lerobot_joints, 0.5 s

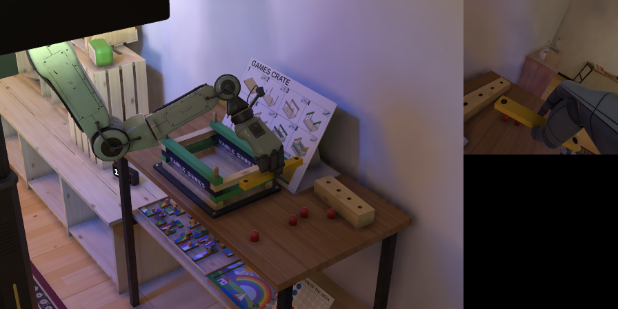R joints 20 16 98 -32 -90 67, 587 -287 174, 18 -1 -98, -1 -100 1, 10, tips 20 36 148, 21 74 150, 9 54 76, -13 52 67. Torso joints 773. Base. Camera -553 -1614 1289, 51 68 -52, 80 -60 0
{"j1.pos": 19.9, "j2.pos": 15.9, "j3.pos": 97.8, "j4.pos": -31.6, "j5.pos": -90.3, "j6.pos": 67.5, "grip.pos": 8, "thumb_x.pos": 19.7, "thumb_y.pos": 35.6, "thumb_z.pos": 148.2, "index_x.pos": 21.2, "index_y.pos": 74.4, "index_z.pos": 150.1, "middle_x.pos": 8.6, "middle_y.pos": 54.4, "middle_z.pos": 75.7, "ring_x.pos": -13.4, "ring_y.pos": 52.2, "ring_z.pos": 67.4, "t1.pos": 773.4, "forward.pos": 0.0, "left.pos": 0.0, "turn_left.pos": 0.0}

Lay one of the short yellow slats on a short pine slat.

{"j1.pos": 7.8, "j2.pos": 13.8, "j3.pos": 105.3, "j4.pos": -36.3, "j5.pos": -101.4, "j6.pos": 73.5, "grip.pos": 0, "thumb_x.pos": 22.1, "thumb_y.pos": 57.3, "thumb_z.pos": 141.8, "index_x.pos": 24.9, "index_y.pos": 51.8, "index_z.pos": 142.2, "middle_x.pos": 8.6, "middle_y.pos": 54.5, "middle_z.pos": 75.8, "ring_x.pos": -13.4, "ring_y.pos": 52.3, "ring_z.pos": 67.4, "t1.pos": 773.4, "forward.pos": -0.1, "left.pos": 0.0, "turn_left.pos": 0.0}
